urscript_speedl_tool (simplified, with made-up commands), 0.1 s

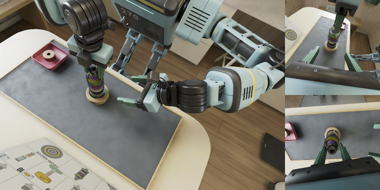R -86 458 320, -1 100 0, 94 1 -35, 39. L 28 463 265, -74 57 35, 43 1 90, 82. Base. Camera 1476, 14 87 47, 99 -16 0

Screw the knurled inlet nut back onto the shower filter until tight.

right: speedl(in_tool([0.000, 0.000, 0.000, 0.00, 0.00, -0.03]), a=5)
right: rq_move(218)
left: speedl(in_tool([0.000, 0.000, 0.000, 0.00, 0.00, 0.00]), a=5)
left: rq_move(65)
set_base([0.000, 0.000, 0.00])
